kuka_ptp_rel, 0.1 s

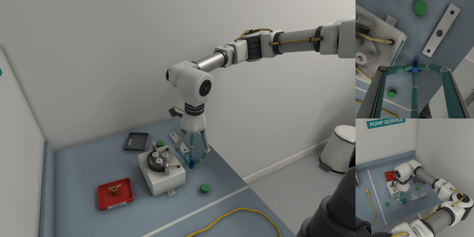R joints 73 29 -87 97 -106 86 17, 466 -25 21, 0 0 -100, -64 -77 0, 14, tips 0 -13 199, 11 7 199, -11 7 199. Torso joints 442. Base. Camera 296 476 550, 34 -76 -56, -91 -41 0

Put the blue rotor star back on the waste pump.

GRIP(0.0)
SET_thumb({thumb_x 0.0, thumb_y -2.7, thumb_z -1.8})
